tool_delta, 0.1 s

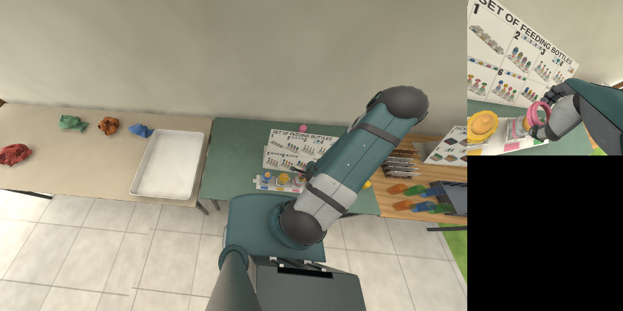R 402 826 325, 0 100 0, 64 0 77, 51, tips 15 13 124, 23 79 125, 6 79 125. Base. Camera 1037, 0 88 47, 100 0 0

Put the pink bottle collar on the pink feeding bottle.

R490507527500500503485t500505500i500497500m500497499 B500500500
